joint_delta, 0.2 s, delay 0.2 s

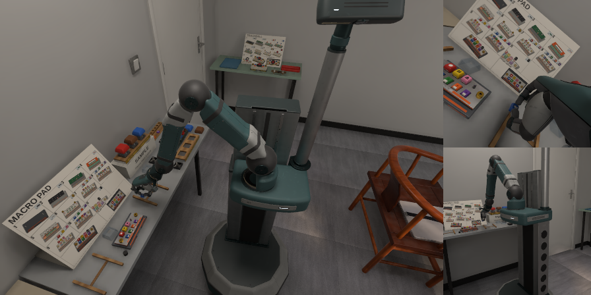R joints 87 37 124 -22 8, 105 -511 824, 9 -6 -99, -7 -100 5, 4, tips 18 33 106, 18 60 108, 6 45 63. Torso joints 617. Base. Camera 691 -43 1691, -75 -13 -65, -17 98 1

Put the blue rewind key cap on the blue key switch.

R500500500500500496t500508496i501493496m500500500 B595500502
